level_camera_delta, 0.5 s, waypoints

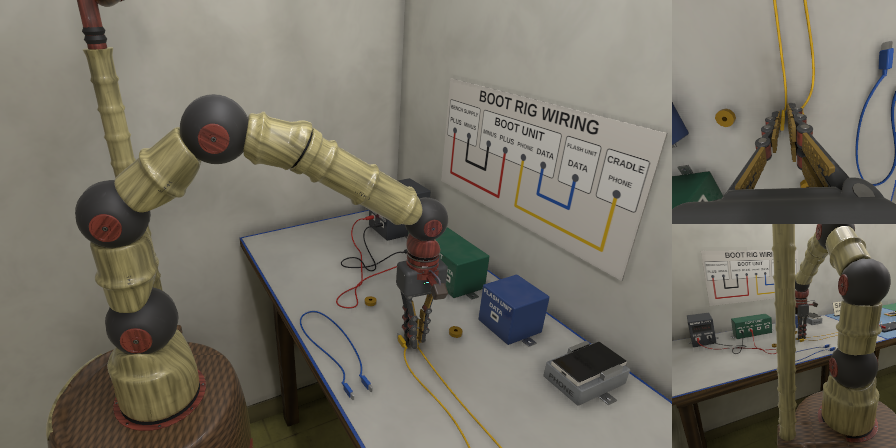R 162 680 808, -1 100 0, -96 -1 -30, 12. Base. Camera 1529, -1 45 89, 100 2 0

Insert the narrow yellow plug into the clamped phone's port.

R510492503492499528500 B500500500
